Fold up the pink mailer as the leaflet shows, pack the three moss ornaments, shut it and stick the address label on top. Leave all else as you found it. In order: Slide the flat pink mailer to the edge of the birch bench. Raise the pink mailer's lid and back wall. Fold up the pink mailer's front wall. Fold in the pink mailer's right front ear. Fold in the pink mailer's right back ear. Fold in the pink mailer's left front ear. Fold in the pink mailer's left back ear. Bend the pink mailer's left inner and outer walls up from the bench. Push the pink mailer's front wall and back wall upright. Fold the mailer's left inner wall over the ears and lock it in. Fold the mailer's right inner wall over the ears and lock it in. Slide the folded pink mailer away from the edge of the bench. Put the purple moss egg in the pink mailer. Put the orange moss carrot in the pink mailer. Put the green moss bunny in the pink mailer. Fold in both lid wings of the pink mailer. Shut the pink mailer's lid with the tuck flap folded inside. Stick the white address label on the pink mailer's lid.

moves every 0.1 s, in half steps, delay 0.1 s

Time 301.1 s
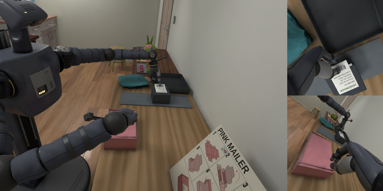C530 R491625398507594533519466592003t515538625i524555626m506556625r490540567l479539560e419608323 L542640539531564430505425434002t515464625i524448626m506448625r490460566l478461560e447597556

Lr500500497l501499497
Li499506498r500500497l501500497
Lr500500497
Lr500500497l500500498
Lm499502499r500500497l500500498
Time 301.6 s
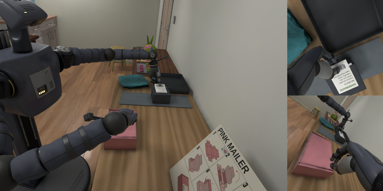C530 R491625398507594533519466592003t515538625i524555626m506556625r490540567l479539560e419608323 L542640539531564430505425434000t516462624i524449625m506449623r490460561l479461556e447597556

Ll500500498
Lr500499497l500499498
hold
hold
Lr499499499l500499499
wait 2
L500494506t500489496r500499499l500499499
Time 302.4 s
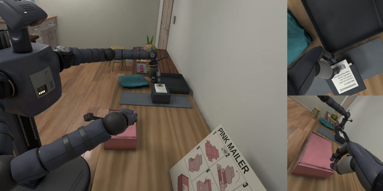C530 R491625398507594533519466592003t515538625i524555626m506556625r490540567l479539560e419608323 L542640539531564430505425434000t516462624i524449625m506449623r490459557l478459552e447597556

L499484510
L499474516t500488496m500503499r500498499
L499464520t500490497m500504498
L499462516
L499462514
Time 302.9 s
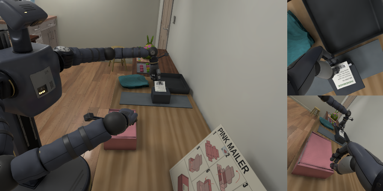C530 R491625398507594533519466592003t515538625i524555626m506556625r490540567l479539560e419608323 L542635542531565430505426433000t515460624i524450625m506449624r490457556l478458551e448595556

L499464514
L499460514
L499444516
L495428512
L479440479500498500500
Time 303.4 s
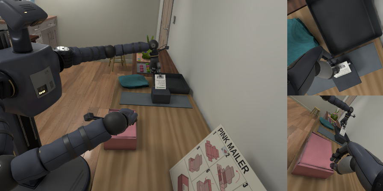C530 R491625398507594533519466592003t515538625i524555626m506556625r490540567l479539560e419608323 L542623546531564430505425434000t515460624i524450625m506449624r490457556l478458551e449591555

L464464443498494500500
L453488425498492500500
L451500417496492500500m500506497
L452506411496494500500
L450508408496494500500
